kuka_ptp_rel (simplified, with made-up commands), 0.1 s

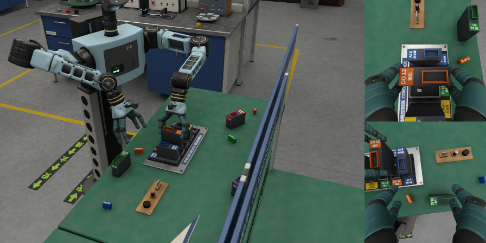R joints -22 125 21 131 94 -47 134, 450 -237 158, 39 11 -92, 26 -96 0, 102, tips 19 -60 131, 19 59 131, -19 59 131, -19 -59 131. L joints 91 17 -96 86 -89 55 -90, 518 -82 111, 17 -45 -87, -93 -36 0, 83, tips 18 48 131, 19 -51 131, -19 -50 131, -19 49 132. Torso joints 647. Base. Camera 1375 -932 939, -58 61 -54, 73 68 -1

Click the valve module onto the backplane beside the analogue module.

R: GRIP(102.7)
L: PTP_REL {A1 -0.51, A2 -0.12, A3 -0.27, A4 -0.24, A5 -0.40, A6 -0.46, A7 -0.06}
L: GRIP(67.8)
